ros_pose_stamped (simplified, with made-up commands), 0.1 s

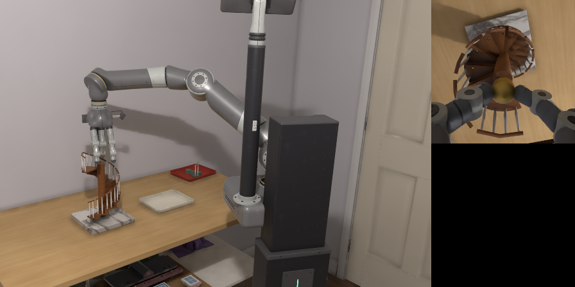R 437 600 301, 0 0 -100, -99 -15 0, 22, tips 0 -24 175, 30 95 176, 0 22 178, -30 95 176. Base. Camera -1366 643 873, 92 -26 -29, -26 -96 4
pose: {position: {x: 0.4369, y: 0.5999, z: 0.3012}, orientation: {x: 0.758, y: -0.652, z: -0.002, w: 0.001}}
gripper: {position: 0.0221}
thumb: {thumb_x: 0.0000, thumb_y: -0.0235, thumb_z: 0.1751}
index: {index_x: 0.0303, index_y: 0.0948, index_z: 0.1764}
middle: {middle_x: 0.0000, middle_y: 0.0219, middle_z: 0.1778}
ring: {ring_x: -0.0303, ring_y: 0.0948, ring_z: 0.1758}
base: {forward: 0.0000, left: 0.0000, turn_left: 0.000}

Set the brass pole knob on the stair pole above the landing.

pose: {position: {x: 0.4370, y: 0.6003, z: 0.2919}, orientation: {x: 0.758, y: -0.652, z: -0.001, w: -0.003}}
gripper: {position: 0.0076}
thumb: {thumb_x: 0.0000, thumb_y: -0.0015, thumb_z: 0.1661}
index: {index_x: 0.0303, index_y: 0.0944, index_z: 0.1766}
middle: {middle_x: 0.0000, middle_y: -0.0130, middle_z: 0.1606}
ring: {ring_x: -0.0303, ring_y: 0.0949, ring_z: 0.1757}
base: {forward: 0.0000, left: 0.0001, turn_left: 0.000}
